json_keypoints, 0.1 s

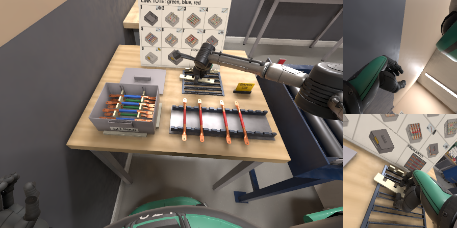R 645 -235 6, 0 0 -100, 90 -43 1, 10, tips 18 29 107, 18 63 108, 7 45 64, -10 42 58, -21 41 52. L 205 245 193, 65 -45 61, -16 -87 -46, 21, tips 15 -29 124, 21 -64 126, 4 -65 125, -12 -65 122, -28 -67 110. Base. Head -10 49. Camera 114 -13 481, 58 -11 -81, -17 -99 1
{"right": {"points": [644.7, -235.2, 125.9, 631.6, -229.0, 5.9, 658.9, -241.9, 6.0], "thumb": [17.7, 28.7, 107.1], "index": [18.1, 63.2, 108.0], "middle": [6.7, 44.6, 64.1], "ring": [-9.9, 42.0, 57.7], "little": [-21.3, 40.9, 52.3]}, "left": {"points": [127.2, 298.5, 118.9, 201.8, 226.9, 183.2, 208.5, 262.4, 202.1], "thumb": [15.1, -28.9, 124.3], "index": [21.0, -64.5, 125.6], "middle": [4.1, -65.0, 125.4], "ring": [-12.4, -65.3, 121.7], "little": [-27.8, -67.4, 109.6]}, "base": [0.0, 0.0, 0.000], "head": [-0.168, 0.850]}

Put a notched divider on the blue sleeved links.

{"right": {"points": [644.7, -235.2, 137.6, 636.3, -231.2, 17.5, 654.4, -239.7, 17.7], "thumb": [17.6, 30.8, 105.7], "index": [18.8, 58.5, 106.1], "middle": [6.7, 44.6, 64.0], "ring": [-10.0, 42.3, 57.6], "little": [-20.9, 40.9, 52.3]}, "left": {"points": [127.1, 298.6, 119.0, 201.7, 227.0, 183.2, 208.4, 262.6, 202.2], "thumb": [15.2, -29.0, 124.4], "little": [-27.8, -67.3, 109.6]}}
